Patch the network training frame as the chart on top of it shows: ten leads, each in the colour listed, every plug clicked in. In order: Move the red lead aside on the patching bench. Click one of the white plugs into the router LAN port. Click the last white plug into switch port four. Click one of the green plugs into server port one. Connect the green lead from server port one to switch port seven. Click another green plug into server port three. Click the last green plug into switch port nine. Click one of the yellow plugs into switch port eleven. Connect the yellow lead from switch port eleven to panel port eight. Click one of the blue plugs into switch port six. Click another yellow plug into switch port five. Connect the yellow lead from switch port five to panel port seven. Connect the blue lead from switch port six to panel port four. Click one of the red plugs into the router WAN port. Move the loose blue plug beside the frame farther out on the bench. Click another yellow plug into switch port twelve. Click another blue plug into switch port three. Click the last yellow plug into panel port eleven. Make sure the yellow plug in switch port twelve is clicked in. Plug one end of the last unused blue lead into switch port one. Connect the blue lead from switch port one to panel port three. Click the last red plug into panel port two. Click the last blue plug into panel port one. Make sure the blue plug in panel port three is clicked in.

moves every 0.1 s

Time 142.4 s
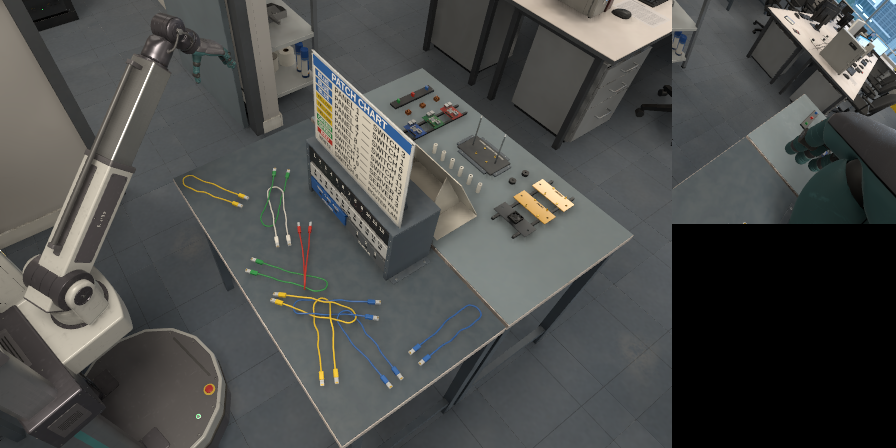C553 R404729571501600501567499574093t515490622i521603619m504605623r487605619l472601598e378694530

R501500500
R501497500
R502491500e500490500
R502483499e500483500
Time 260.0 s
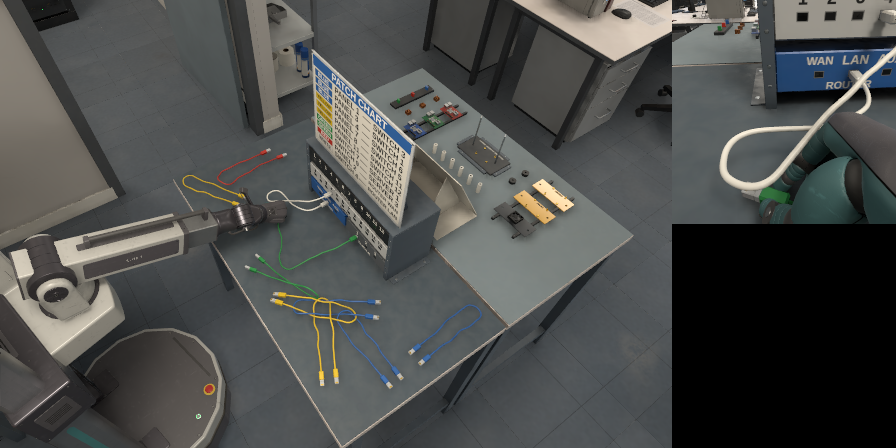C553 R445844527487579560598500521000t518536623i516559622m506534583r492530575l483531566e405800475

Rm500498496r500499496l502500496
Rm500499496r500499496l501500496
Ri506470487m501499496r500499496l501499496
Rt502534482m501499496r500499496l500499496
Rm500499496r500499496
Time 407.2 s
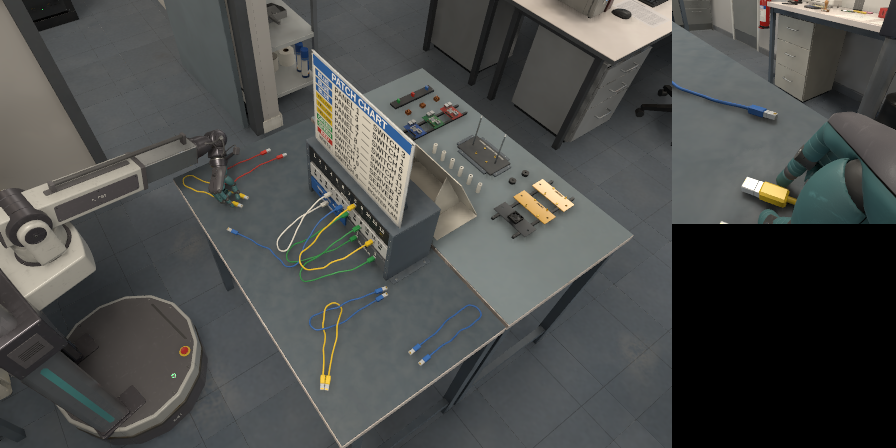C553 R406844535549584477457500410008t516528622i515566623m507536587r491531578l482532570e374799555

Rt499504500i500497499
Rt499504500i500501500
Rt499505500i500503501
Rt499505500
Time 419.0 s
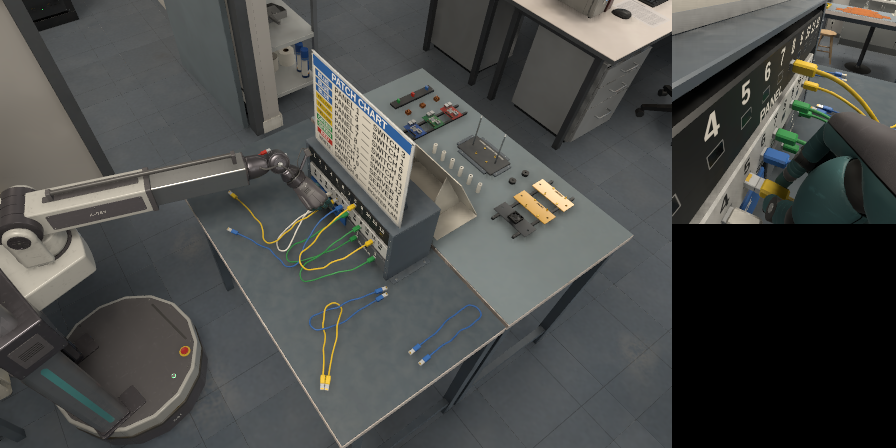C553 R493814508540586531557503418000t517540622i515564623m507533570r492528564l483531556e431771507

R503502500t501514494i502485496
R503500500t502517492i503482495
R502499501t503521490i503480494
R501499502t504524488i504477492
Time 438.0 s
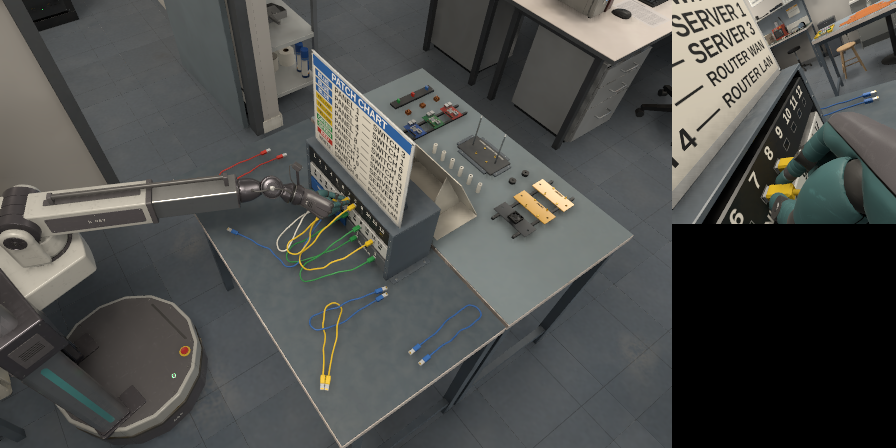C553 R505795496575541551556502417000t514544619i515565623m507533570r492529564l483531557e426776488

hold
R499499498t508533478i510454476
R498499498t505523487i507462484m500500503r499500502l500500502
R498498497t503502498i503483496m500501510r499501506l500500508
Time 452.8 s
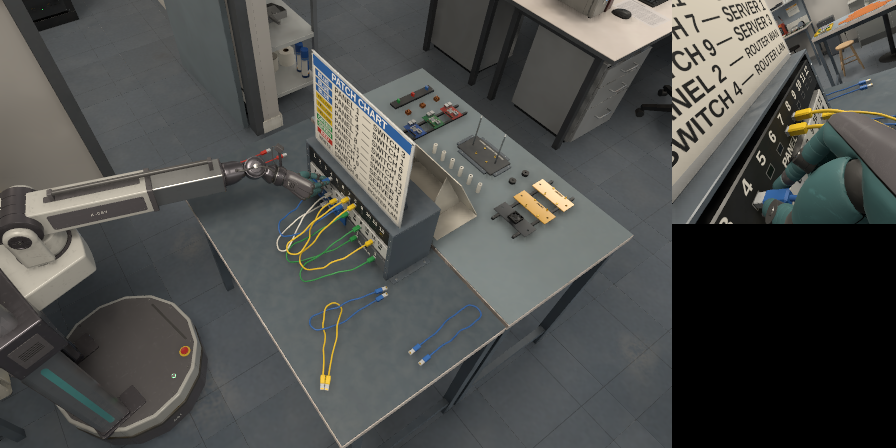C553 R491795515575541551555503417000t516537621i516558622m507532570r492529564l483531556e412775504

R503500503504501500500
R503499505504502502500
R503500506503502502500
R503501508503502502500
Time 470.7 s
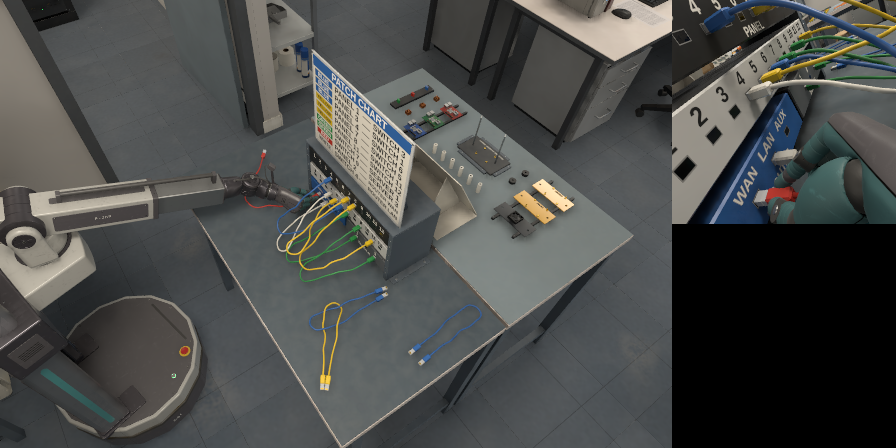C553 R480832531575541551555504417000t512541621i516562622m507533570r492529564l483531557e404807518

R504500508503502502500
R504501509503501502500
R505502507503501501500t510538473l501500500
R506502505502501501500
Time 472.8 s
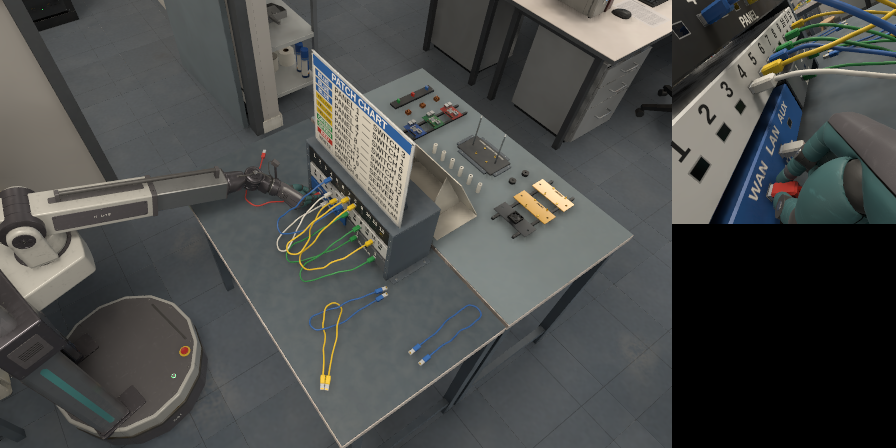C553 R481832534576541551551512415000t511546619i515567623m507533570r492529564l483531557e406806522

R508501501
R506500503
R505500506
R504501508
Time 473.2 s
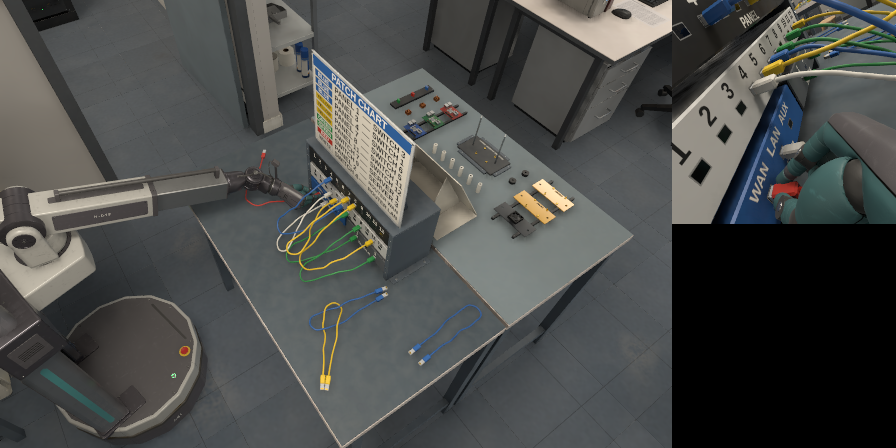C553 R481832534576541551551512415000t510546619i515567623m507533570r492529564l483531557e406805522

R503502508
R504502506
R506502504
hold
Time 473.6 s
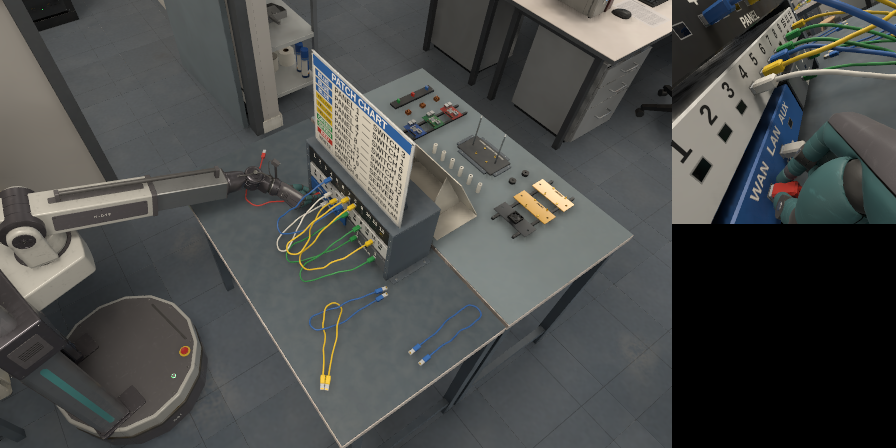C553 R481832534576541551551512415000t510546619i515567623m507533570r492529564l483531557e406806522

R506502504
hold
hold
R505502500495496497500
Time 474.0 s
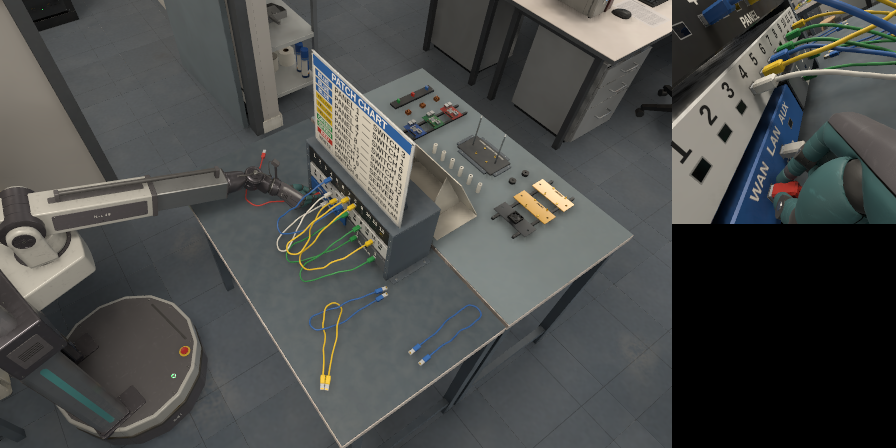C553 R481832534576541551551512415000t510546619i515567623m507533570r492529564l483531557e406806522

R504501496491494494500
R502501495493495495500
R500501495
hold
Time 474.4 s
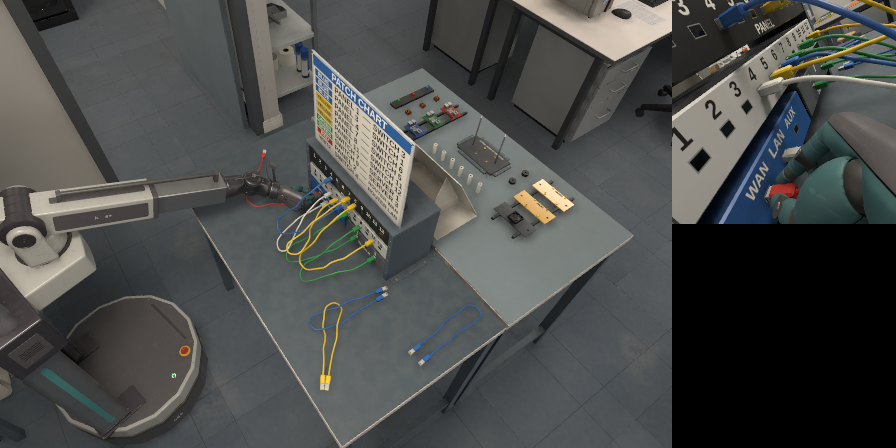C553 R481832534575541552557501418000t512545620i515566623m507533570r492529564l483531557e405808519

hold
hold
Ri509454477l500500501
R500499496t507525484i507461484m500500503r499500502l500500502
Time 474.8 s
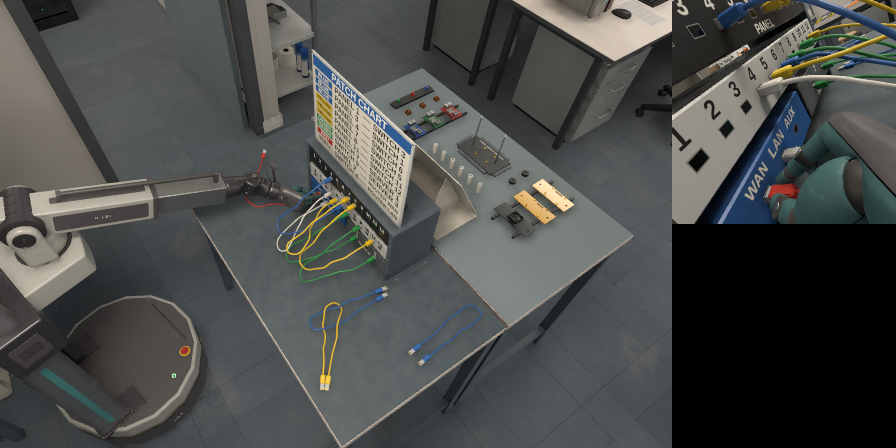C553 R481832533575541552557501418000t513544620i516566623m507533570r492529564l483531557e405808519

Rt504503497i502483496m500501510r499501506l500500505
R499498496t503486501i499500500m500502510r499502512l500501512
R497497496t502486501i499505500m500501507l500501508
R495495496t502487501i499506501m499503508r500502508
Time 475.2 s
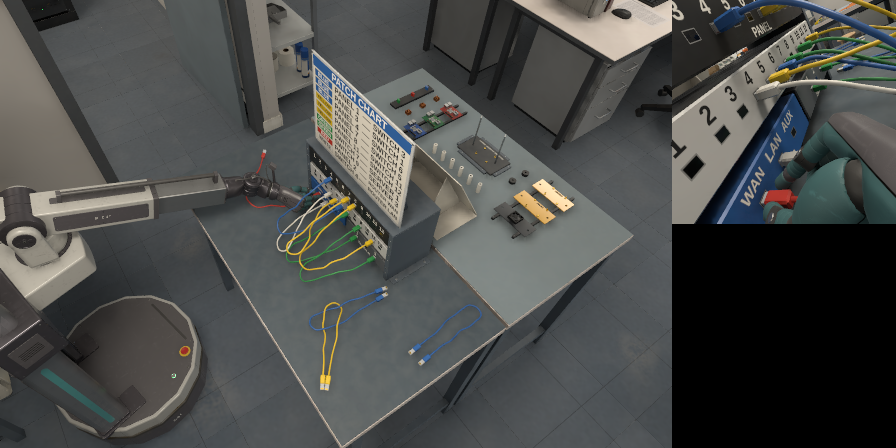C553 R481832532575541552557501418002t515532621i515564623m507534580r491530575l482531566e404808518

R490490493t500494501m499502507r500502505l500501502
R483483488499501501500t500499500i500501500r500501502l500501504
R473473483497503503500
R467467478494504506500i500499500r500499499
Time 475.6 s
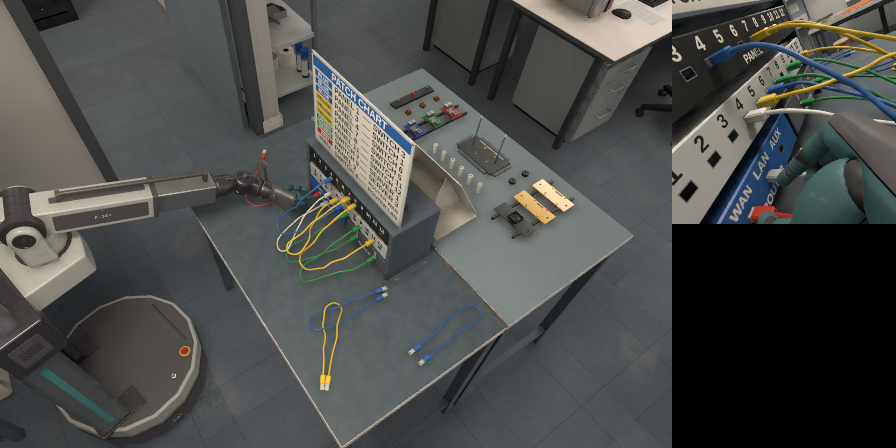C553 R475826528575543551555501417011t515526622i515568623m506536587r491532579l482532569e396800514

R467467472493503508500
R471469466493503509500l500500501
R476473460493503510500r500500499
R482478455492502510500
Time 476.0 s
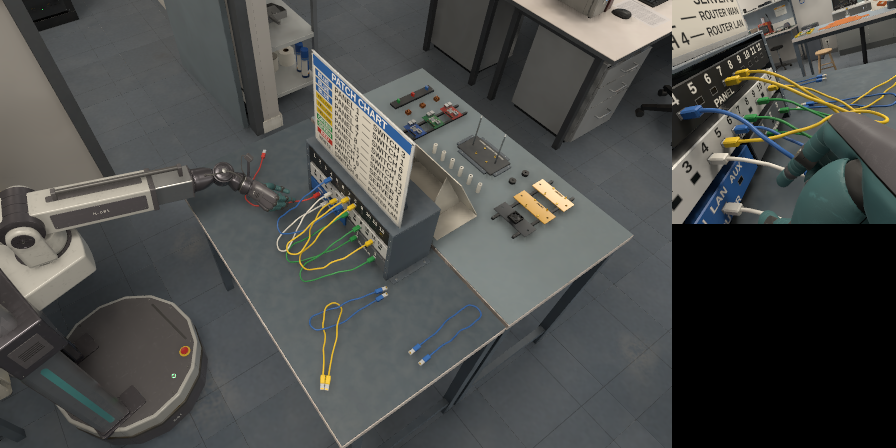C553 R459811511571558541551499414010t515527622i515568623m506536587r491531579l482532570e385783504

R493486450493501511500
R504495447494500511500
R513503447495500511500
R517507449495500511500
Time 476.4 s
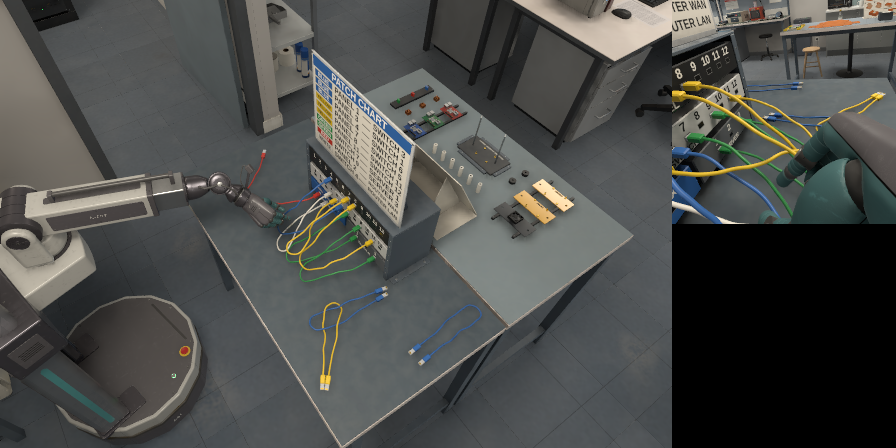C553 R459808488560572535551499414010t515527622i515567623m506536587r491531579l482532570e388774487

R517508455496500510500
R514506464496500507500
R508503480497500504500
hold
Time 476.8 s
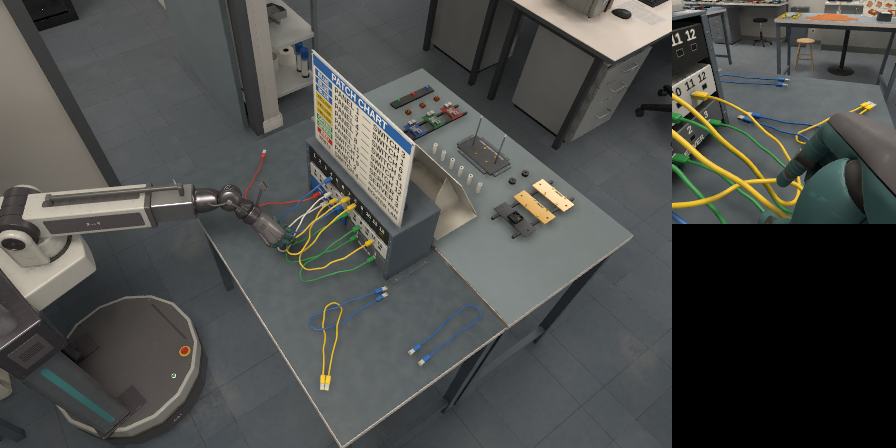C553 R465811473552579531552500414010t515527622i515567623m506536587r491531579l482532570e397773476

hold
R500500501
hold
B499495500
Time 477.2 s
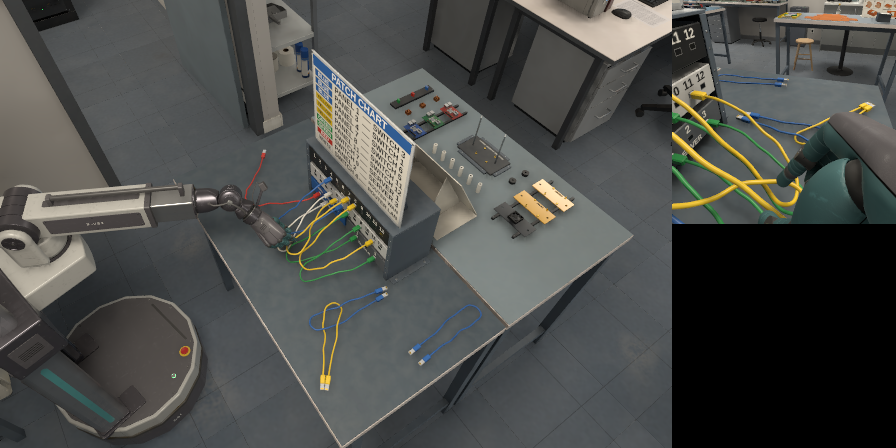C553 R465811472552580531551500414010t515527622i515567623m506536587r491531579l482532570e397773476

B496485500
B493474500
B491465500
B490457500
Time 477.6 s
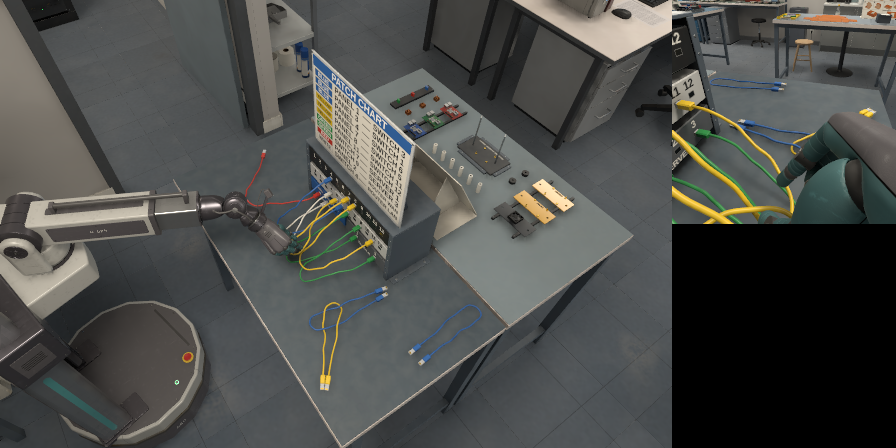C553 R470811464552580531551500414010t515527622i515567623m506536587r491531579l482532570e403773467

B488452500
B487449501
B487448501
B488450500
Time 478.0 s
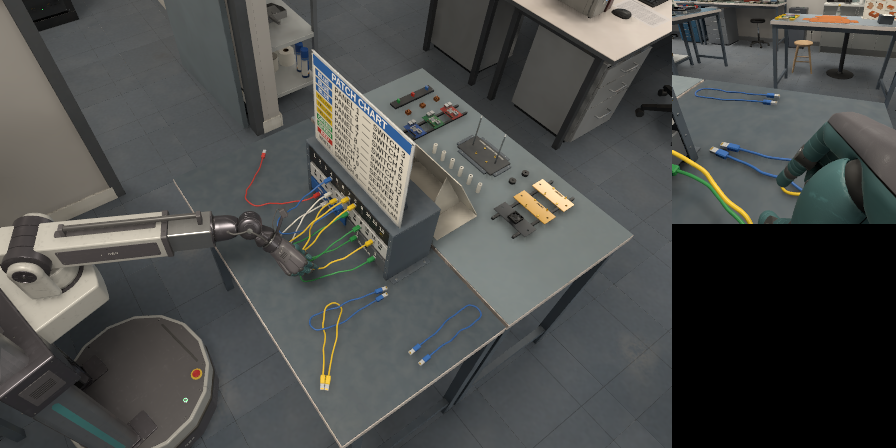C553 R483811445552580531551500414010t515527622i515567623m506536587r491531579l482532570e416773449

B489454500
B490461500
B492470500
B495479500
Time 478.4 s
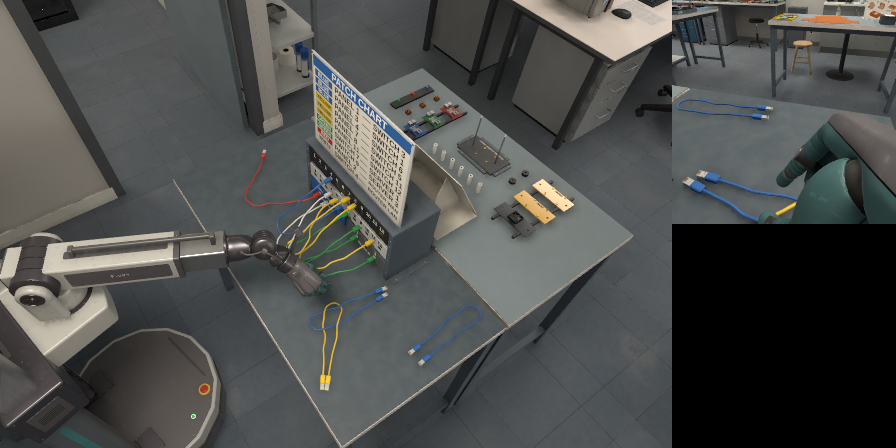C553 R493812431552580531551500414010t515527622i515567623m506536587r491531579l482532570e426773434

B498490500
hold
hold
hold
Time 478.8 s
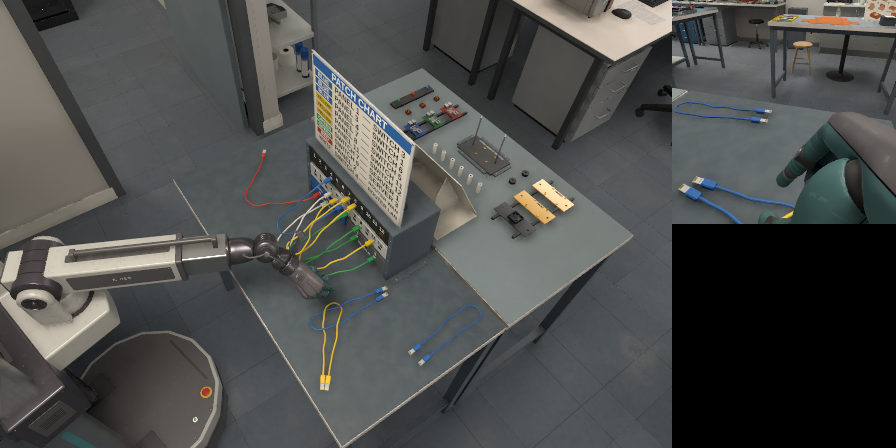C553 R495811429552580531551500414010t515527622i515567623m506536587r491531579l482532570e427773432

hold
hold
hold
R514512502
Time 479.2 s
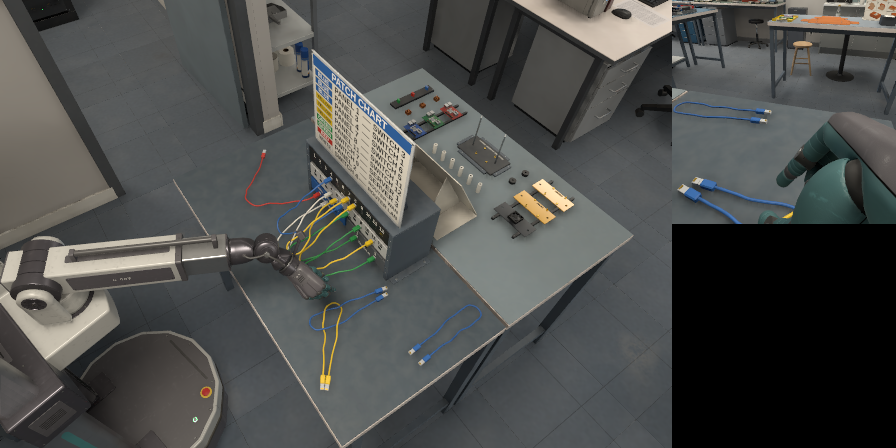C553 R495811428552580531551500414010t515527622i515567623m506536587r491531579l482532570e427773432

R530525504
R541535505
R544538505
R541536505
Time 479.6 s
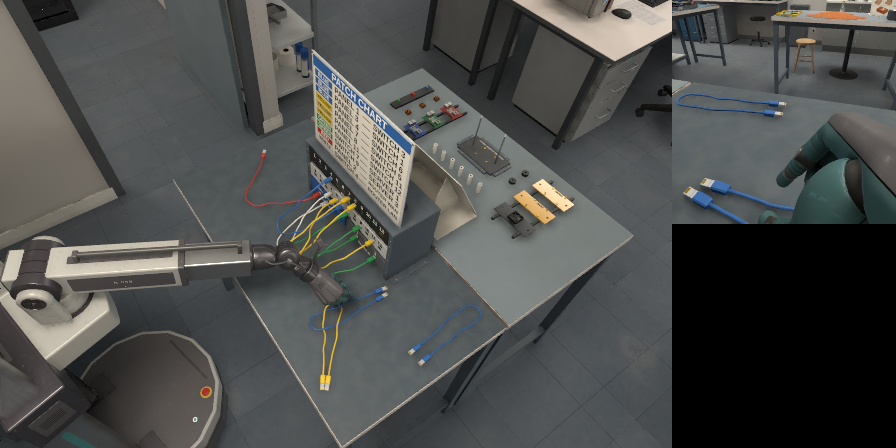C553 R511825430551580531551500414010t515527622i515567623m506536587r491531579l482532570e443785434

R533529504
R519516503
hold
hold
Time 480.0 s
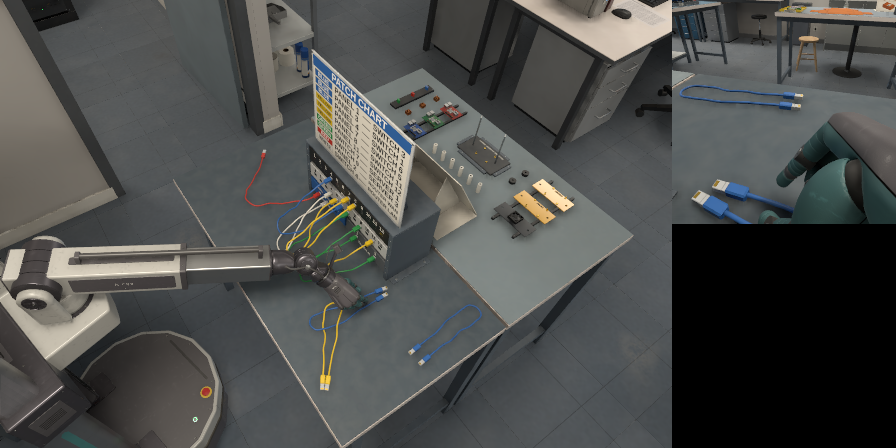C553 R520833431551580531551500414010t515527622i515567623m506536587r491531579l482532570e452792435

hold
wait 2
R501500500
hold
hold
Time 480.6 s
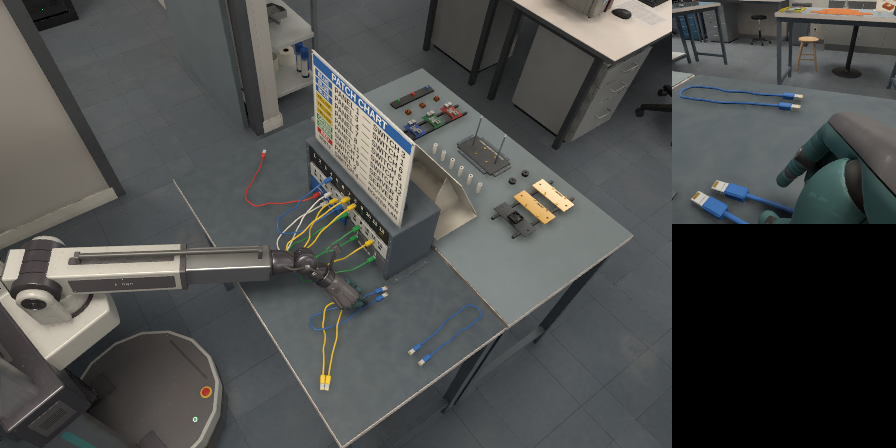C553 R520833431552580531551500414010t515527622i515567623m506536587r491531579l482532570e453792435

hold
R508505499
R517510498
R520512499
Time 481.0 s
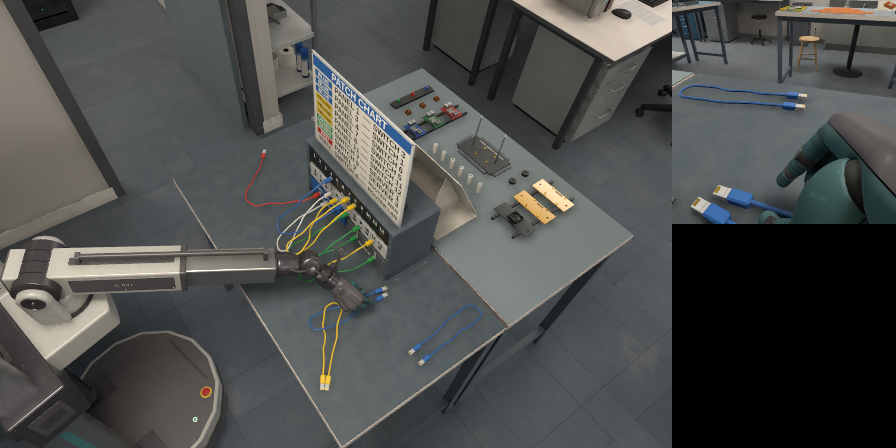C553 R523835430552580531551500414010t515527622i515567623m506536587r491531579l482532570e456794434

R519513499
R515516499
R510518499
R504513500
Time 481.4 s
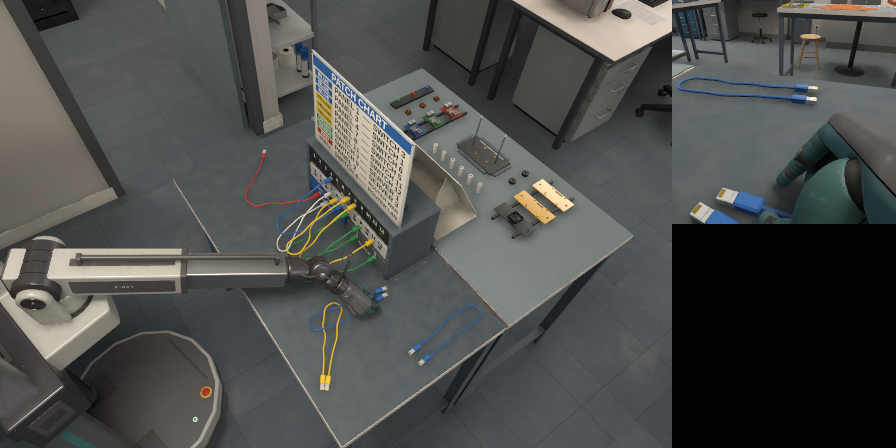C553 R530843430552580531551500414010t515527622i515567623m506536587r491531579l482532570e463800434

R501507501
R500503501
R499501501
R497501505
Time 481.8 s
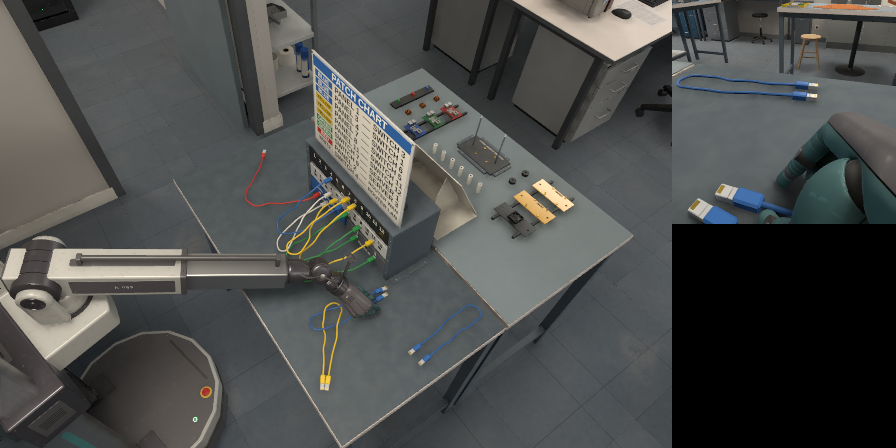C553 R530844430552580531551500414009t516528621i515567623m506536587r491531579l482532570e463801434

R495501510t499500501
R494500513
R494500513t498498501
R496499508
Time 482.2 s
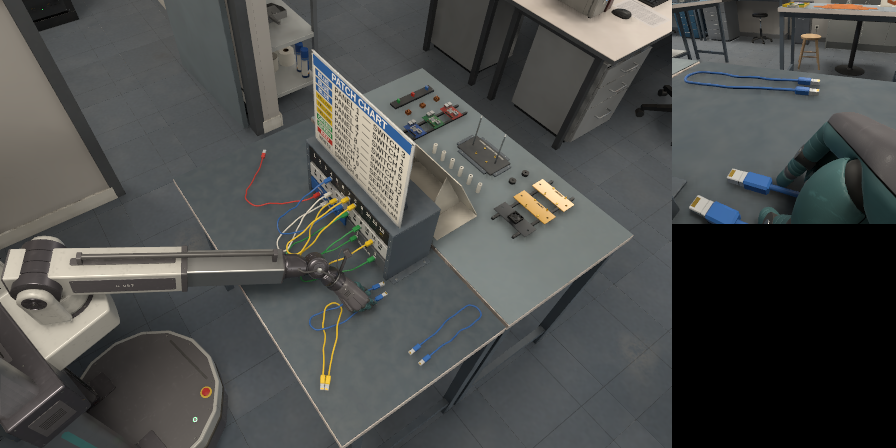C553 R527844435552580531551500414008t516529622i515568623m506536587r491531579l482532570e461801438

R499497503
R500490501t498497501
R499484500t500499500
R492483497
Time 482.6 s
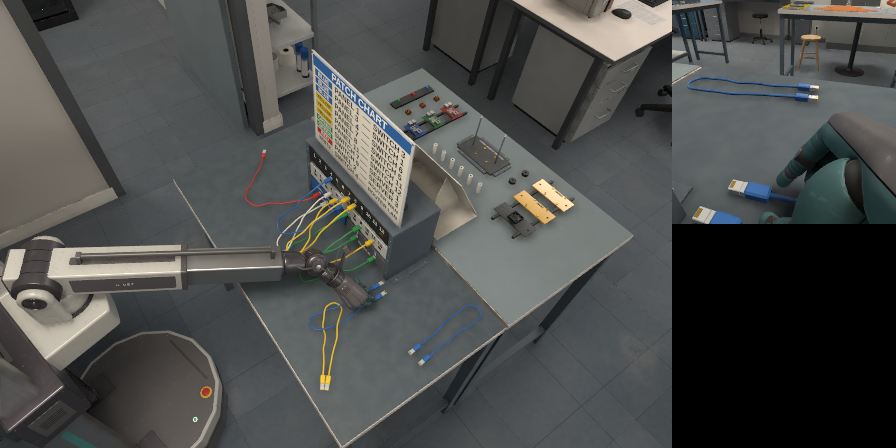C553 R527839435552580531551500414010t514527622i515568623m506536587r491531579l482532570e460798438

R486485494t501501499
R483486492
R484487493
R490492496
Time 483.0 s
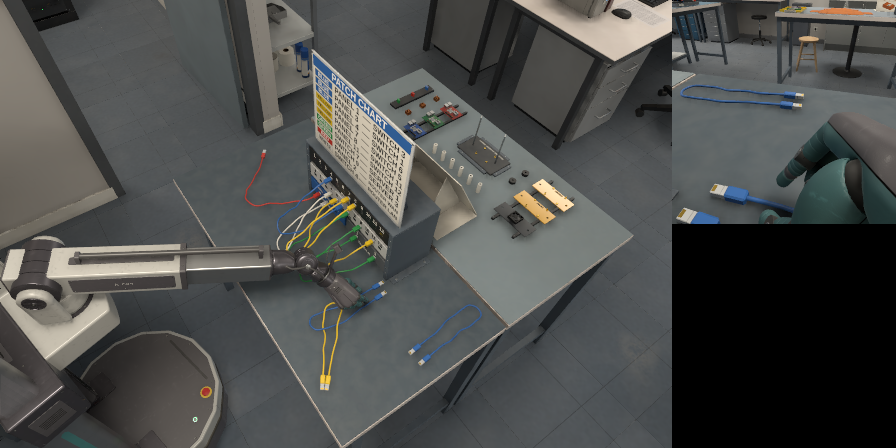C553 R520833431552580531551500414009t515528622i515568623m506536587r491531579l482532570e453792435

R497497499
hold
hold
R510506504500499500500
R520511508500497500500
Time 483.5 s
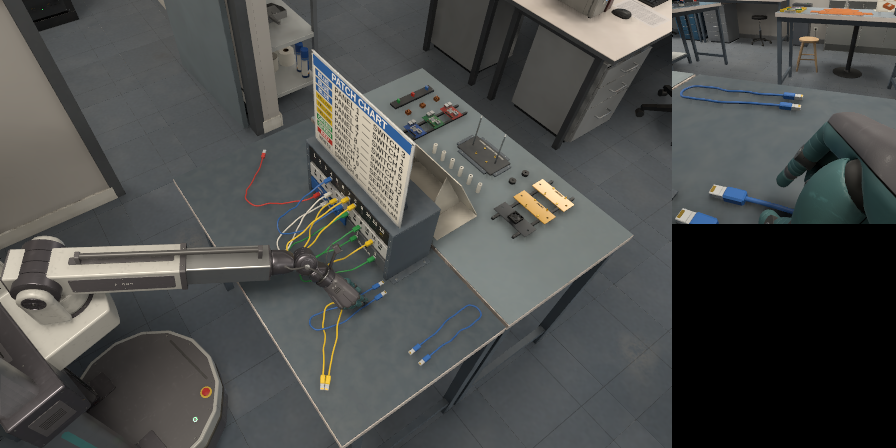C553 R520833431552580531552500414009t515528622i515568623m506536587r491531579l482532570e454792435

R525513510500497500500
R523513509500497500500
R518517507
R513519505500498500500
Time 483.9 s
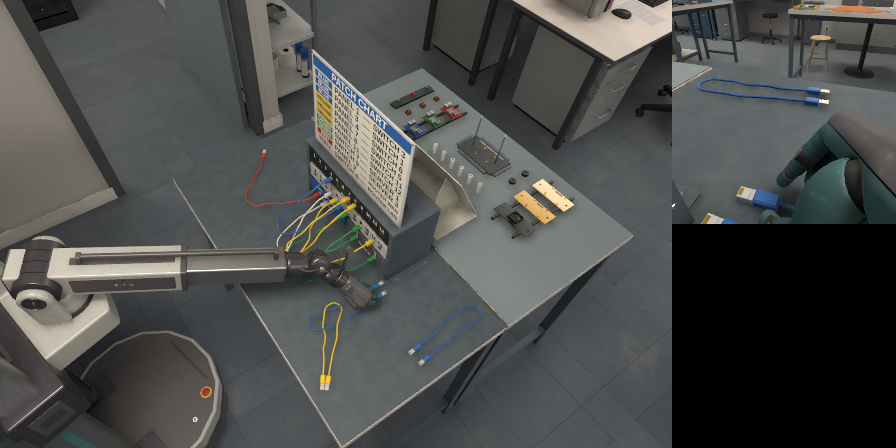C553 R531840435550580533555500417009t515528622i515568623m506536587r491531579l482532570e463798437

R507514503
R502507501
R500503501
hold
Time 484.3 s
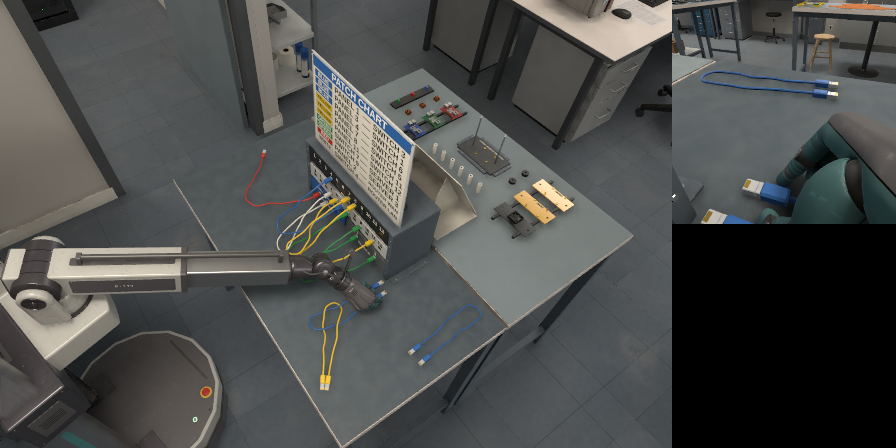C553 R532844436550580534557500418009t516528621i515568623m506536587r491531579l482532570e465801437

Rt498499501
hold
Ri500497500
Rt499503500i501494499
Rt499504500
hold
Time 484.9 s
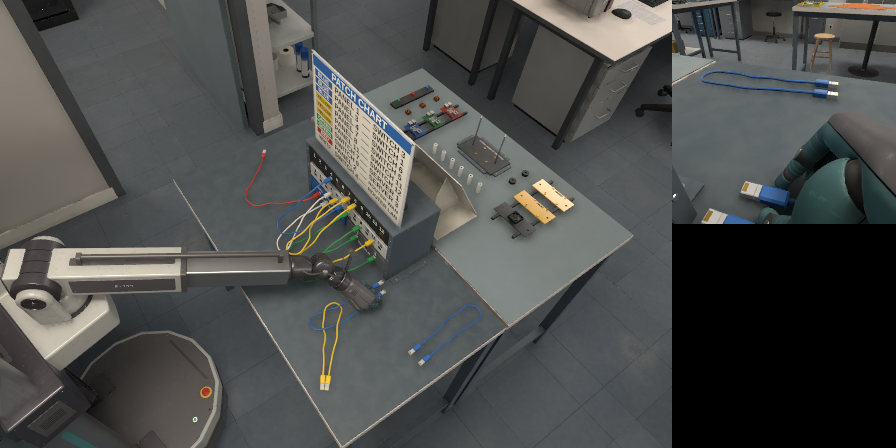C553 R532844436550580534557500418005t516529622i516562622m506536587r491531579l482532570e465801437

Rt499504500i500501500
Rt499505500i500503501
hold
Rt499506499i500501500
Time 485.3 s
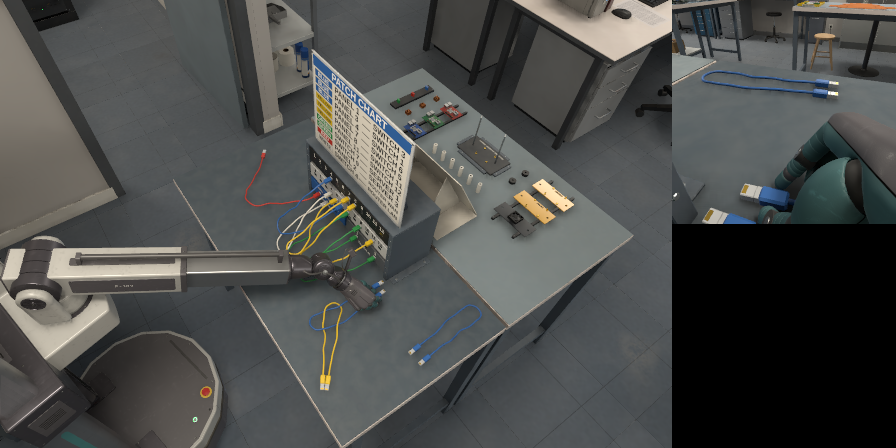C553 R532844436549580534557500418005t517531623i516565623m506536587r491531579l482532570e465801437

Rt499507500i500498500
hold
Rt498506499i500499500
Rt498508499i500498500
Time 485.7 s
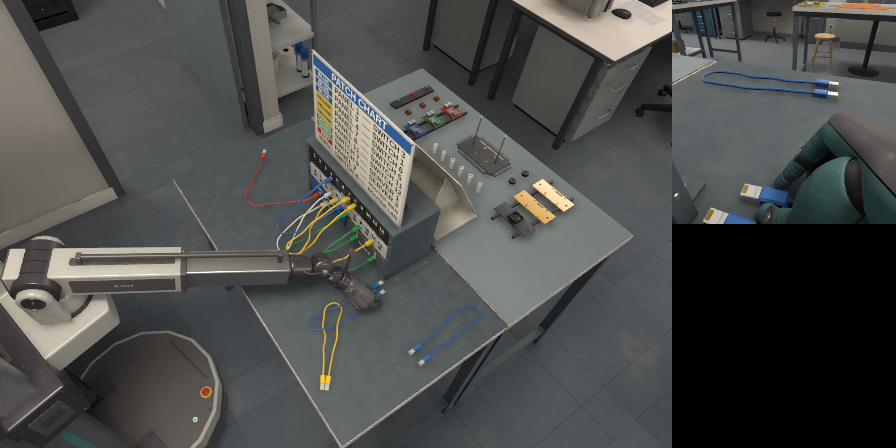C553 R532844436550580534557500418002t517533623i516563622m506536587r491531579l482532570e465801437

Ri500495499
Rt498508499
Rt498505498i500499500
Rt499516493i502489497m500499498r500499497l500500499
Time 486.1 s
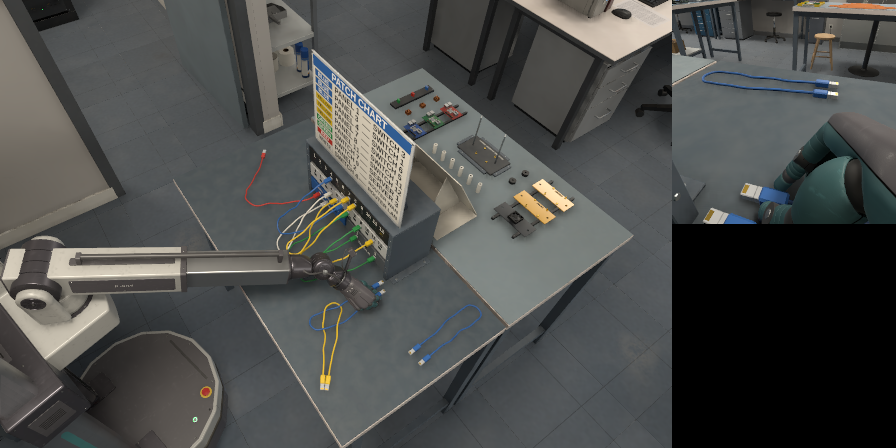C553 R532843436550580534557500418000t517534624i516561622m506536587r491531579l482532570e465801437

Rt501527486i504477492m501498496r500499496l501499496
Rt502533482i506469487m501498496r500499496
Rt502531483m500498496r500499496l502499496
R501503500m500498496r500499496l502500496
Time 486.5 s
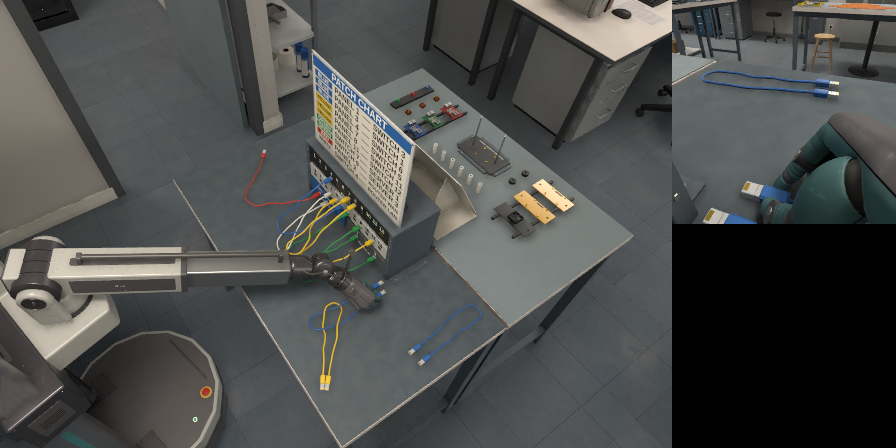C553 R532844436550580534557500418000t518537622i516560622m507534583r492530575l483531566e465801437

R500504500m500498496r500499496l501500496
R500499500m500499496r500499496l501499496
R501492500t501530484m500499496r500499496l500499496
R501483500t501526487i505473489m500499496r500499496l500500496
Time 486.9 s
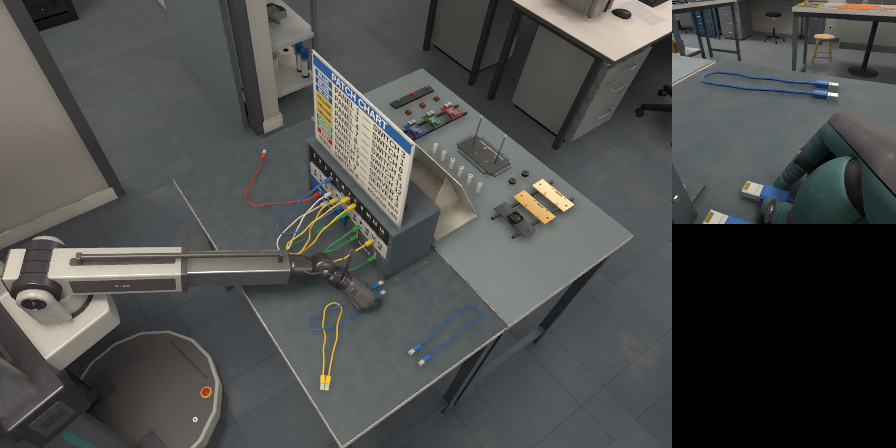C553 R532843436550580534557500417000t518538622i516560622m506533578r492529571l484530561e465800437

R500477500t499518492i503481494m500499496r500499496
R500478501t499514495i502486496m501499496r500500496l500501498
R500483501m500500496r500500496
R500491501
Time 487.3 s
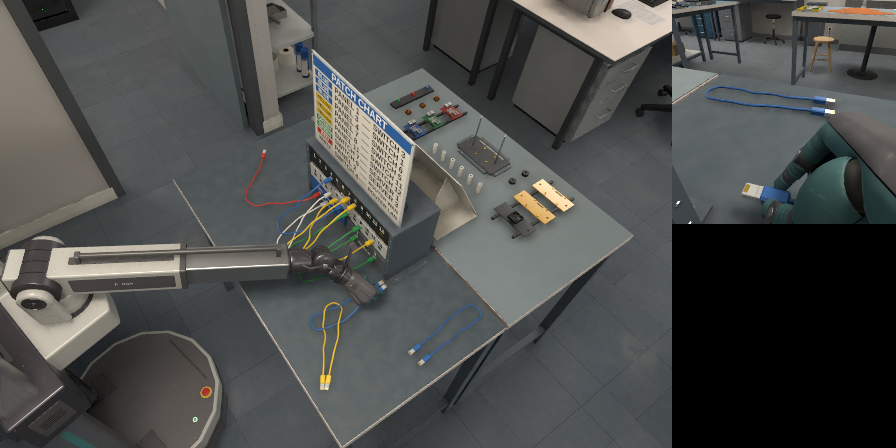C553 R532834436550580534556500417000t516537622i516561622m507531573r492529566l483531557e465793437

Rt501515494m500501498r500500497
R500500501
hold
hold
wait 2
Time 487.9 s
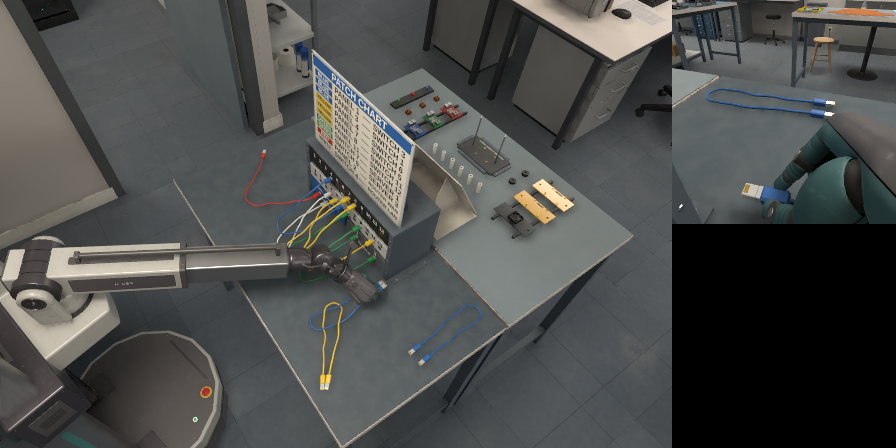C553 R532833436550580534556500417000t516537622i516561622m507532571r492528564l483531556e465792437

R499492489500502500500
R496482476500504500500
R494476468499505501500
R494473465499506501500
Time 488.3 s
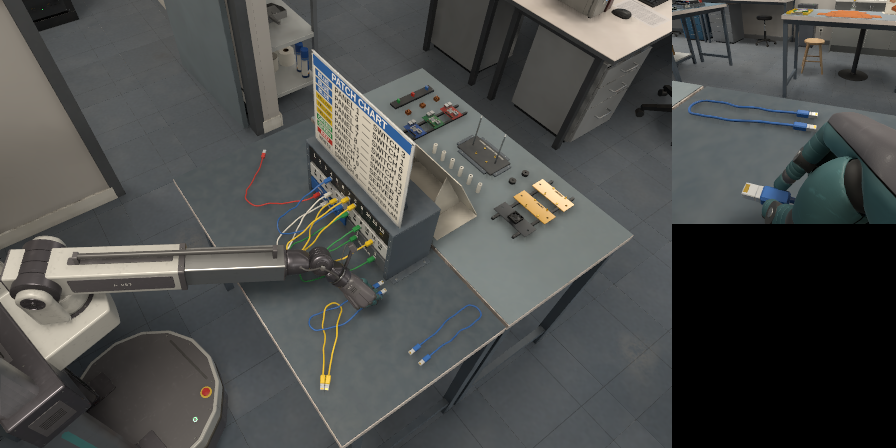C553 R531826427551580531552500415000t516537622i516561622m507532571r492528564l483531556e463786431

R494472463500506501500
R493470464500506500500t503516493i503484495m500500499
R491467466500505499500t502515494i502486496
R489464470500504498500t502518493i503483495
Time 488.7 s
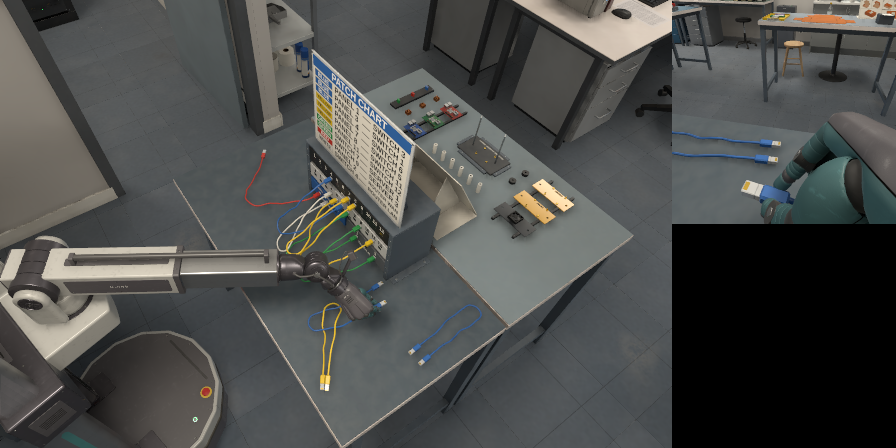C553 R528813411553580527545500411000t517537622i516561622m507532570r492528564l483531556e461774420

R488463474501503497500t501515494i502485496m500500499
R487462475501503497500t501517493i503482495
R486460476501503497500t500514494i502486496
R486460477501502496500t500517493i502485496
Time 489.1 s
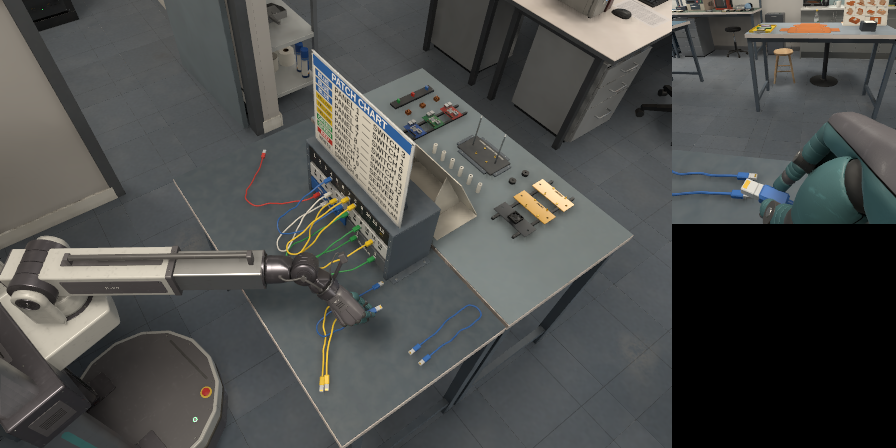C553 R522796399558577526541500409000t518536623i516560622m507532570r492528564l483531556e454761411

R487461478502502496500i502486496
R487460478502502496500t500516494i502488497
R488458481501502496500
R489457486501502496500t500518493i502486496
